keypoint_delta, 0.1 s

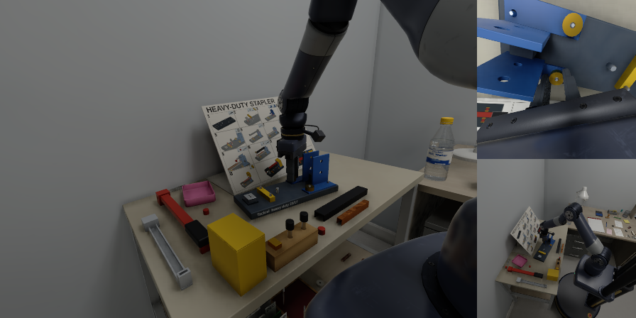R 147 276 636, 0 100 0, -56 0 -83, 23. Camera 318, -2 31 95, 100 8 0

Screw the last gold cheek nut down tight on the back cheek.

R500500500505499508494500492
